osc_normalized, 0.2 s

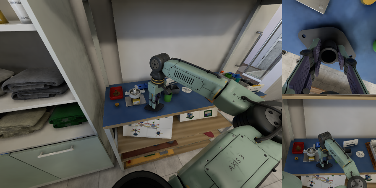R 663 -69 48, 0 0 -100, 64 -77 0, 29. Camera 242 2 453, 78 2 -63, 3 -100 0

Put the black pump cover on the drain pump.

[0.006, 0.005, 0.247, 0.000, 0.000, 0.000, 0.64]
